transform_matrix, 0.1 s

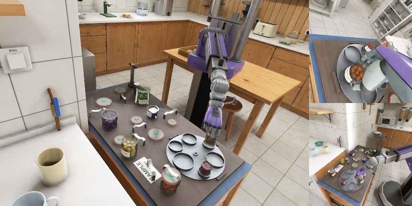R 623 349 86, 0 -1 -100, 89 46 0, 45, tips 16 15 122, 24 75 123, 7 74 123, -8 29 64, -17 31 57. Base. Camera 1367 521 674, -69 -49 -54, -63 77 11
matrix: -0.459 0.888 0.001 0.623 0.888 0.459 -0.005 0.349 -0.005 -0.002 -1.000 0.086; gripper: 0.045; thumb: 0.016 0.015 0.122; index: 0.024 0.075 0.123; middle: 0.007 0.074 0.123; ring: -0.008 0.029 0.064; little: -0.017 0.031 0.057
base: 0.000 0.000 0.000

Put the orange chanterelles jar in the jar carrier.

matrix: -0.459 0.888 0.001 0.623 0.888 0.459 -0.005 0.349 -0.005 -0.001 -1.000 0.075; gripper: 0.030; thumb: 0.017 0.041 0.116; index: 0.023 0.065 0.121; middle: 0.006 0.062 0.120; ring: -0.008 0.029 0.063
